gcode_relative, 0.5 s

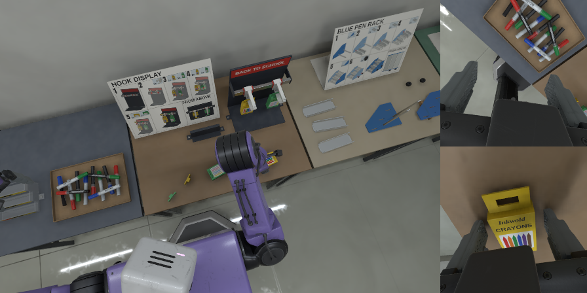R 356 -388 841, 5 -31 -95, 99 16 0, 78. L 402 439 1181, 0 0 -100, 57 -82 0, 94. Base. Camera 154 -134 1919, 29 -8 -95, -27 -96 0

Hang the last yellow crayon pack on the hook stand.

T1 G91 G1 X0.4 Y-0.3 Z18.8 A0.1 B-0.5 C-0.8 S42.6
